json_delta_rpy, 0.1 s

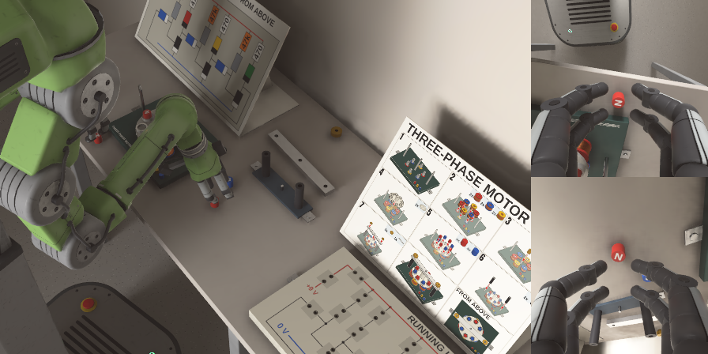R 359 -221 834, 24 -17 -96, 59 81 0, 27, tips 18 -22 147, 18 22 147, -18 22 147, -18 -22 146. L 304 144 832, -2 0 -100, 10 100 0, 26, tips 18 21 147, 18 -21 146, -18 -22 147, -18 22 146. Base. Camera -352 -910 2005, 52 41 -75, 62 -78 0

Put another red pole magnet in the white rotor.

{}
